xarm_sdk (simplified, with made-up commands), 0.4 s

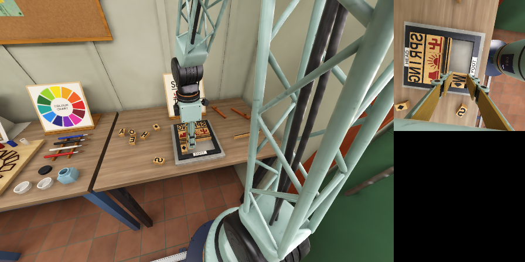R 468 -28 94, 0 0 -100, -96 29 0, 49. Base. Head -29 43. Camera 53 169 584, 64 -36 -68, -49 -87 0
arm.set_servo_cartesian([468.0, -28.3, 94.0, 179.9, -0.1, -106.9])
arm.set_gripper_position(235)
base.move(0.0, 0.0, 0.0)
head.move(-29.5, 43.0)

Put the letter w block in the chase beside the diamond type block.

arm.set_servo_cartesian([468.1, -27.9, 90.3, 179.9, -0.1, -106.9])
arm.set_gripper_position(197)
head.move(-29.3, 43.0)
